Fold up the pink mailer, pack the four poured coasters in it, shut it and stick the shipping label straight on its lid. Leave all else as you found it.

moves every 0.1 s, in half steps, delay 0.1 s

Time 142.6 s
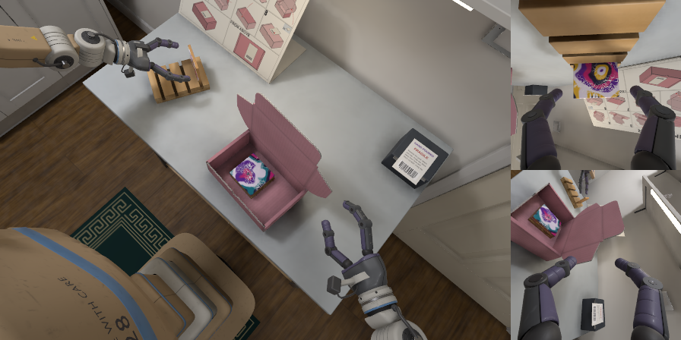C570 R551656281473524593534412533059t500462646i500538647e562616163 L458691401580553528467500594103t500560646i500441647e376617346

L533534511t500494501i500509501
L526524508t500502499i500496499
L521518505i500496499
L512512503t500504499
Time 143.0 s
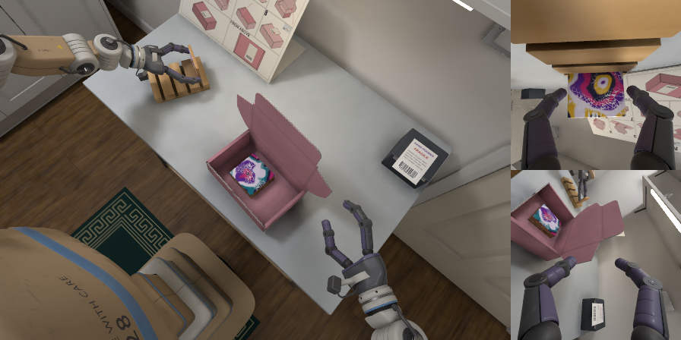C570 R551656281473524593534412533059t500462646i500538647e562616163 L465697403580553528467500594101t500559646i500442647e385624345

hold
L499502498
hold
Lt500492500i500506500
Lt500486500i500512500
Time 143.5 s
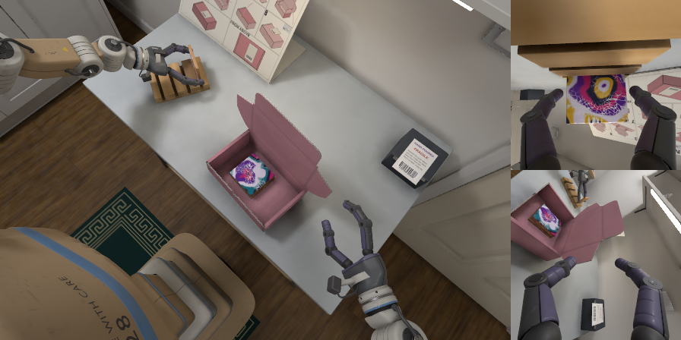C570 R551656281473524593534412533059t500462646i500538647e562616163 L465697404580553528466500594103t500560646i500441647e385625345

L499498498i500512500
Lt500501500i500503500
Lt500499501i500507501
Lt500494501i500513501
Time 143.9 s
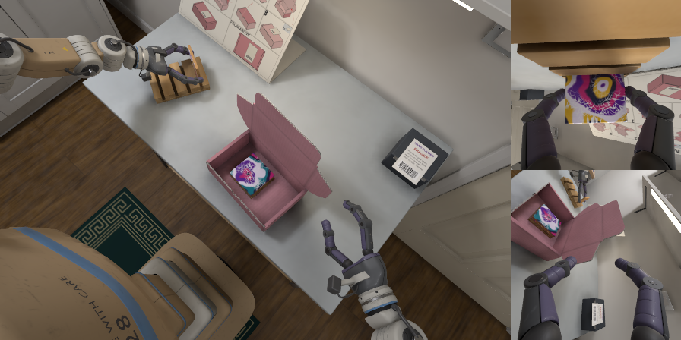C570 R551656281473524593534412533059t500462646i500538647e562616163 L465697404580553529466500594088t500553646i500448646e385624345

Lt500491500i500515500
Lt500487499i500518499
L499502498t500487499
Li500518499
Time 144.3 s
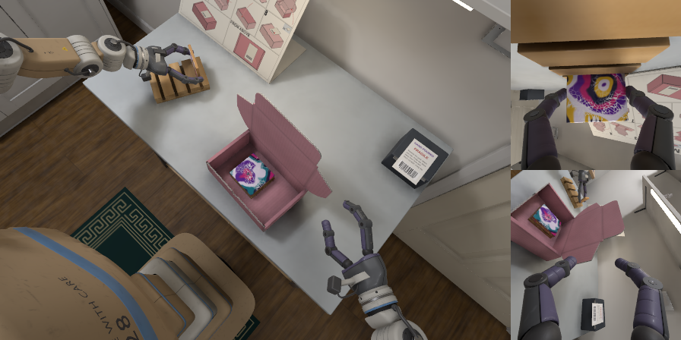C570 R551656281473524593534412533059t500462646i500538647e562616163 L465697404580553529466500594085t500551646i500450647e385624345

L499498498
L498488497
L499474498
L499468498
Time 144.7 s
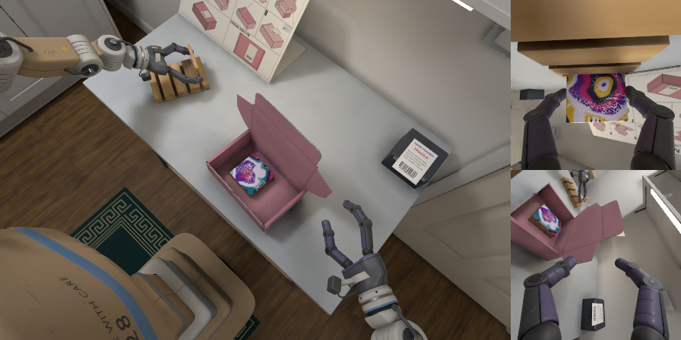C570 R551656281473524593534412533059t500462646i500538647e562616163 L465695404580553529466500594085t500551646i500450647e384622346

L498462497
L498442487500498503500
L498426470498496504500
L509440431493488510500e458432504
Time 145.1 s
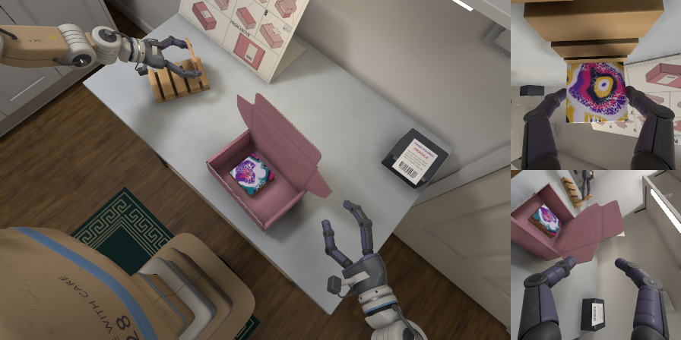C570 R551656281473524593534412533059t500462646i500538647e562616163 L465685402579553530465500594085t500551646i500450647e377612347

L521462393487480517500e474440502
L528478373488476521500e501452504
L529482364487474522500
L531484366487476522500
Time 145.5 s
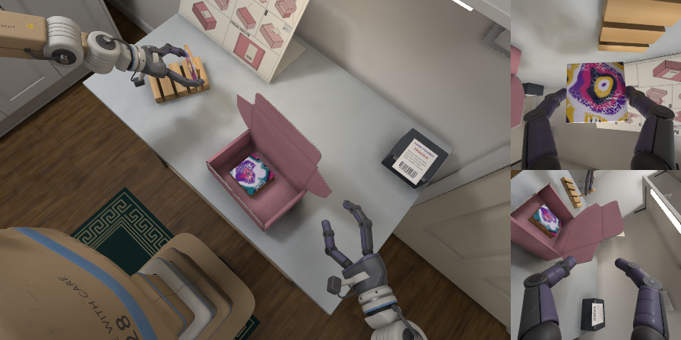C570 R551656281473524593535412533059t500462646i500538647e562616163 L469677381567565536452502587085t500551646i500450647e375602348

L534482364487476522500
L540486369487478522500
L549488377487480522500e676444483
L565496386485486523500e685452461
